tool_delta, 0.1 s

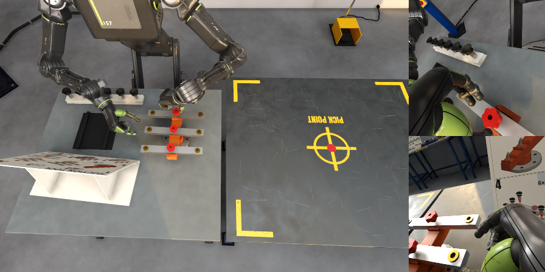R -307 853 481, 84 54 -7, -9 1 -100, 30, tips 15 16 124, 15 78 125, 6 44 74, -10 40 66, -21 39 60. L -145 824 554, -1 100 -1, 83 0 -56, 42, tips 15 -19 124, 24 -76 125, 6 -75 125, -11 -40 66, -22 -39 59. Base. Camera 965, -2 89 45, 100 3 0

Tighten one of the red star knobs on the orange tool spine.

R500500510500500500499t500500500i500500500m500500500r500500499l500500500 L501500508500500500502t500501500i500500500m500499500r501500500l501500500 B500500500
